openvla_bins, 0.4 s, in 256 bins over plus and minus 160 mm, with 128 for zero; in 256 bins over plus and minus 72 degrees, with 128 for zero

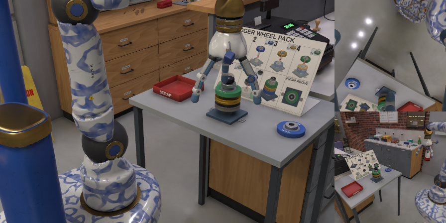R 140 -50 940, 2 89 45, -81 -25 53, 142, tips 0 -82 147, 71 41 147, -71 41 147. Base. Camera 726, -2 -89 -45

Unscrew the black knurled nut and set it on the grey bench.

128 128 128 128 128 128 255 128 128 128 128 128 128 128 128 128 199 145 124
